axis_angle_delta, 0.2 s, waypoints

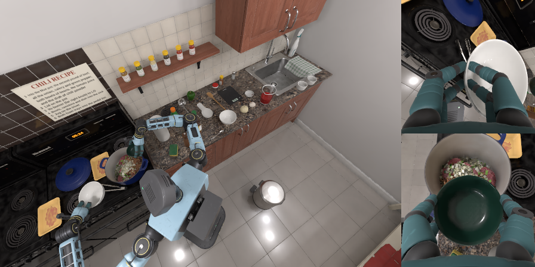R 531 -128 208, 24 49 -83, 88 -47 -2, 103, tips 20 -59 131, 19 61 131, -19 57 132, -19 -55 132. L 541 292 215, 61 -36 -71, 8 -86 50, 0, tips 19 6 130, 19 -8 130, -19 -10 130, -19 4 130. Base. Camera -169 46 1186, 31 -43 -85, -87 -49 -7

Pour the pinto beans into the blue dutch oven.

right position: -0.8 -0.3 0.1; rotation: -0.54 0.73 0.42 0.6; gripper: 8.9; thumb: -0.1 3.3 0.1; index: 0.0 -5.3 -0.3; middle: 0.0 -5.0 -0.4; ring: 0.0 4.8 -0.4
left position: 0.0 0.1 0.0; rotation: -0.34 0.02 -0.94 0.5; gripper: 0.1; thumb: 0.0 -2.3 -1.5; index: -0.1 3.8 -3.2; middle: -0.1 3.1 -2.1; ring: -0.1 -2.8 -2.0
base: 0.0 0.0 0.0
